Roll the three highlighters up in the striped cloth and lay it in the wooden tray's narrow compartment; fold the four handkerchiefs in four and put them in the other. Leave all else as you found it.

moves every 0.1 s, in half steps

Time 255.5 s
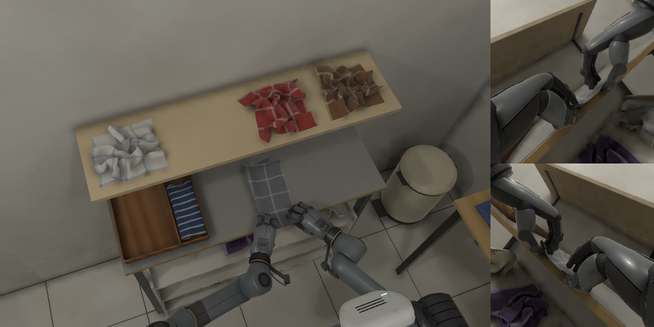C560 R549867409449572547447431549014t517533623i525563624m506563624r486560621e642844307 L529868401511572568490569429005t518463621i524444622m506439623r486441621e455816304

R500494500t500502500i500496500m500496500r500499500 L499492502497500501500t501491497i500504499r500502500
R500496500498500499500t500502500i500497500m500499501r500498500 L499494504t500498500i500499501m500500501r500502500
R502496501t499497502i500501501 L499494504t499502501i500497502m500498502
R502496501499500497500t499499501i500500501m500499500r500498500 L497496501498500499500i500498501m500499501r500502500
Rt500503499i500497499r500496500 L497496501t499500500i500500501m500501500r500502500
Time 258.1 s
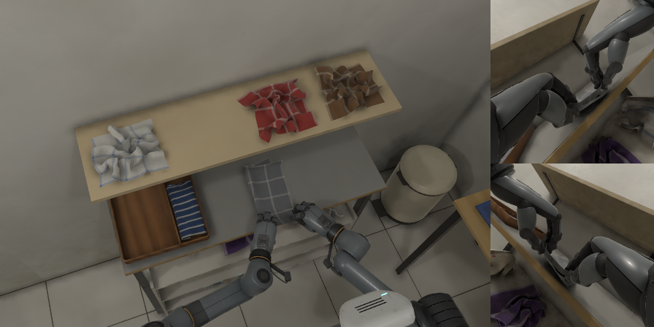C560 R550860408450574545446433550000t516538625i524551625m506550625r487548621e644843307 L529860400510574566489567426001t518460621i524445624m506442624r487446621e452813303

R501472496i499491497 L502472494
R501470496 L502472494
R501476496t502517494i499490496 L501476496
R503482497 L501482496
Rt502518494 L501490498
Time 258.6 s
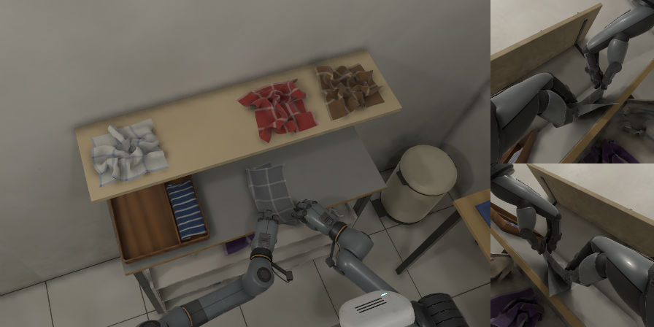C560 R550853407450574545446433550000t516538625i524550625m506550625r487548621e645843307 L530854399510574566489567426001t518460622i524444624m506442624r487446621e450809303

R500496500i499490496
Rm500496498
Rt502519494
Rt502520493
R500506500499500497500i499489496m500495498 L500506500
R500512500497500497500 L500514500
R499520502495500496500t503521493 L500524500
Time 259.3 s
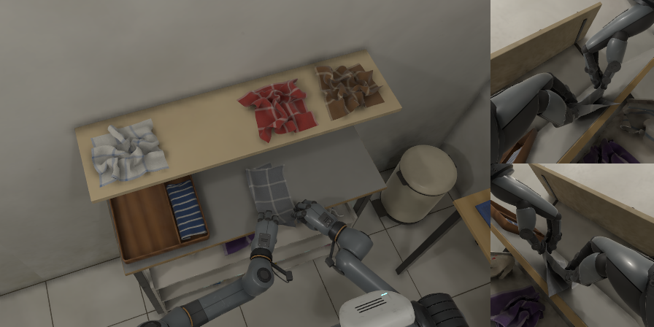C560 R550855407452576544444435551000t516539625i524551625m506550625r487548621e645843307 L530856399510574566489567426001t518460622i524444624m506442624r487446621e450810303

R499526502496500494500i499488495 L499532502e508510503
R497528501494500494500t503521492m500495497 L499536502e509512503
R498528499494500494500t503521492 L499536502e510514501
R498524499494500494500m500494497 L500532500e508512501
R500518500t503521492i499486494 L500522500
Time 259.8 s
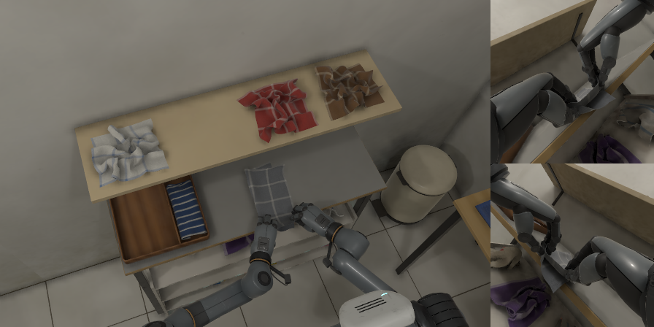C560 R550863407456580540441441555000t516540624i524552625m506551625r487548621e644843309 L529865399510574566489567426000t518460622i524445624m506442624r487446621e453814303

R500510500499500497500 L500512500
Rt503522492i499485494
hold
Rt503522491
hold
Rt503523490m500493496
R494500498500496500500
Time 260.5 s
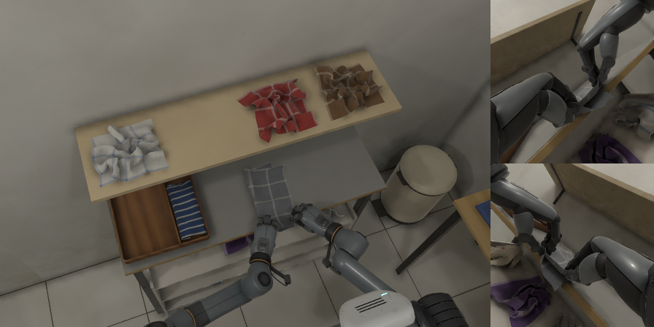C560 R550863407457581540440441555000t516540624i524552625m506550625r487548621e644843309 L530866399510574566489567426000t518460622i524445624m506442624r487446621e453814303

R488500498500490500500i499485494
R484500497500484500500
R485502495500482500500t504523491
R491502497498488499500t503519493i499489496m500496498r500502500
R496500499498494499500t502511497i500494498m500498499
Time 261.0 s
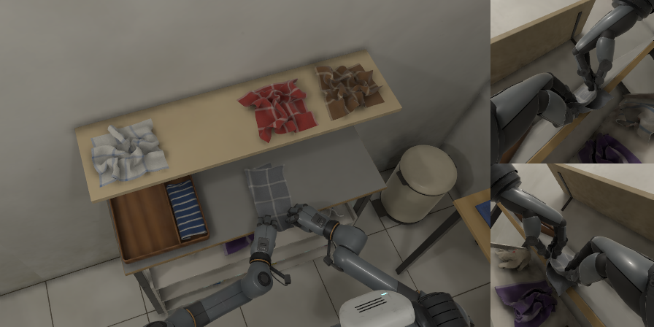C560 R546864406453581534434442547000t516540624i524551625m506550625r487548621e650840319 L530866399510574566489567426000t518460622i524445624m506442624r487446621e453814303

Rt501498499i500505500m500506500r499508500
R501498498499498497500i500505500m500503500r500505500
Rt502497499i501509500m500506499r499507500
R501498498t502500499i500505498m500500499r500501500
R501498496498500499500t501496500i501509499m500505500r500505500
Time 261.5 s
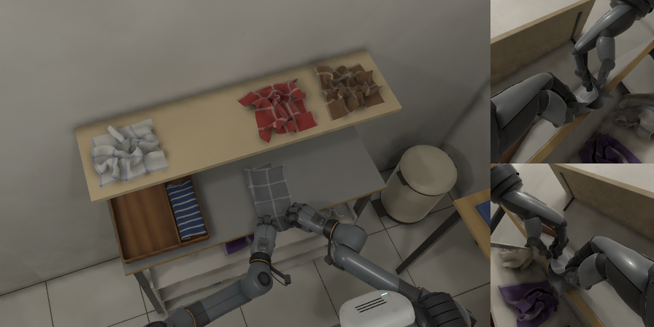C560 R546864405453582533432443547002t517537623i524556625m506556624r487556621e652839320 L529866399510574566489567426000t518460622i524445624m506442624r487446621e453814303

R503498497t500499500i500502499m500502500r500502500
R506500494t500494500i501506500m500507500r499507500
R511500487t500498500i500501500m500503500r500503500
R516500480503500503500t500492500i501506500m500507500r499507500
R519500477504500506500t500497500i500501500m500502500r500502500
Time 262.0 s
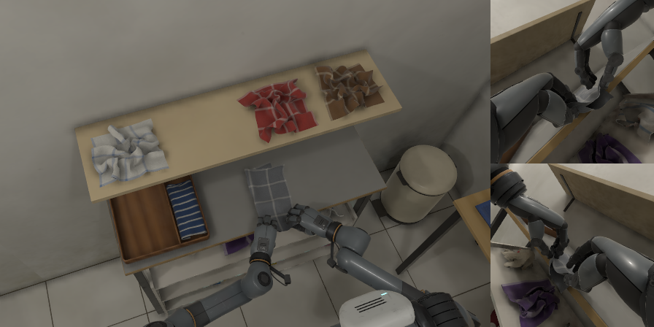C560 R549863402453582533433443547013t517532623i525562624m506562624r486562621e654838317 L529866399510574566489567426000t518460622i524445624m506442624r487446621e453814303

R519500477504500506500t500493500i501506500m500507500r499507500
R518502479506500508500t500498500i500502500m500502500r500502500
R515514482509500512500t500493500i501507500m500507500r499507500
R510526489509500512500t500493500i501506500m500506500r499506500
R506526494507500511500
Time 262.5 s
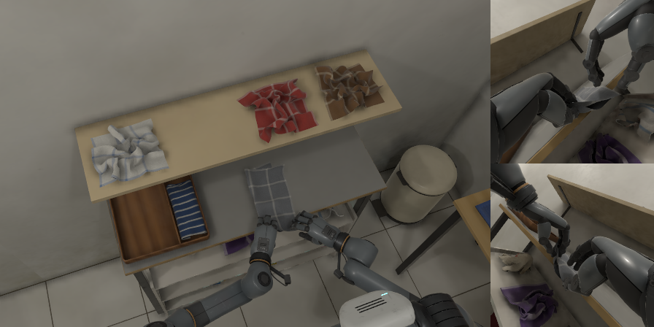C560 R553866398446575538438434543030t517524623i526570624m506570624r485570621e657836309 L530866399510574566489567426000t518460622i524445624m506442624r487446621e453814303

R503520499506500508500
R500512500
hold
R500500500
hold
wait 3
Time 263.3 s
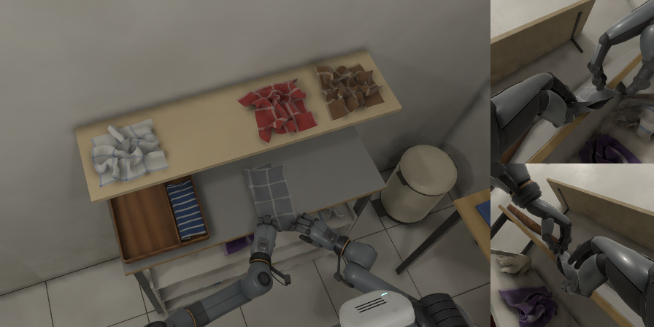C560 R553869397443572539441431541035t517521623i526572624m506572624r485573621e657836308 L529866399510574566489567426000t518460622i524445624m506442624r487446621e453814303

R498504499501500503500t500499500i500502500m500502500r500502500
R496508499t500497500i500503500m500503500r500503500
R494512500502500505500i500504500m500504500r500503500
R493514502504500506500t500497500r500502500
R490512505504498506500t500497500i500503500m500503500r500503500
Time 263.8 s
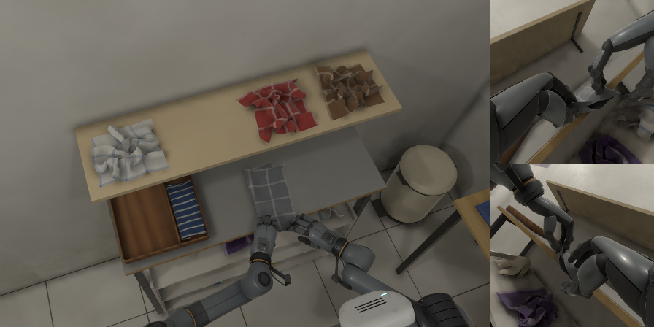C560 R551871398440569541443428539042t517518623i526576624m506576624r485576621e655837308 L529866399510574566489567426000t518460622i524445624m506442624r487446621e453814303

R487508508504498506500
R485504512
R482502515501500503500
R481498517503500503500
R483500517503500503500
